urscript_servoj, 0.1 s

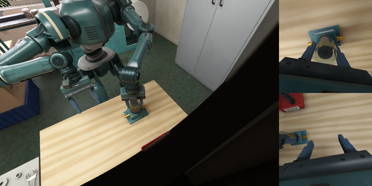R joints 53 78 -51 138 -119 87 70, 391 -311 184, 44 -10 -89, -23 -97 0, 75. L joints 81 -15 -92 48 -97 85 22, 487 -131 87, 0 0 -100, 67 74 0, 58. Torso joints 399. Base. Camera 789 -369 622, -48 44 -76, 73 69 -6
servoj([0.9189, 1.3673, -0.8988, 2.4091, -2.0727, 1.5130, 1.2147]) # right
rq_move(80) # right
servoj([1.4104, -0.2648, -1.6089, 0.8457, -1.6881, 1.4751, 0.3794]) # left
rq_move(121) # left
set_torso([0.399])
set_base([0.000, 0.000, 0.0000])

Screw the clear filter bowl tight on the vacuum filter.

servoj([1.4179, -0.2653, -1.6236, 0.8468, -1.6738, 1.4679, -0.1155]) # left
rq_move(139) # left
set_base([0.000, 0.000, -0.0002])
